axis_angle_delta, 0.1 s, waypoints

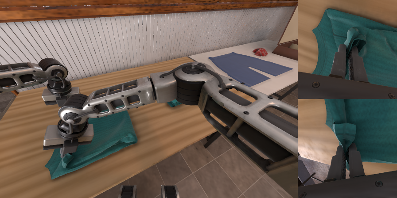R 238 280 881, -23 49 -84, 36 -76 -54, 7. L 412 365 882, -10 22 -97, 41 -88 -24, 7. Base. Head 0 45. Camera 122 0 1257, 71 0 -71, 0 -100 0

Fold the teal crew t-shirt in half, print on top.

right position: -0.5 1.1 -2.2; rotation: 0.95 -0.32 -0.02 0.3; gripper: 0.7
left position: -0.5 1.1 -2.1; rotation: -0.88 -0.47 0.03 2.2; gripper: 0.6
base: 0.0 0.0 0.0
head: 0.0 0.7
